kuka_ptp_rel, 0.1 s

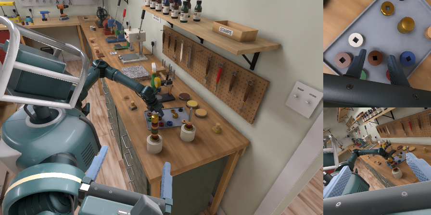R joints 26 65 45 117 -38 82 6, 258 -299 488, 34 94 -7, 90 -35 -26, 110. L joints 97 67 -112 109 -121 66 80, 500 375 55, 41 21 -89, 47 -88 1, 43. Torso joints 417. Base. Camera 235 -525 778, 24 77 -59, 96 -27 3

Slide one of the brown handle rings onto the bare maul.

R: PTP_REL {A1 -0.01, A2 -0.03, A3 0.06, A4 0.00, A5 0.01, A6 0.04, A7 0.02}
L: PTP_REL {A1 -1.18, A2 -0.51, A3 -0.20, A4 -0.61, A5 -0.95, A6 -0.94, A7 0.73}
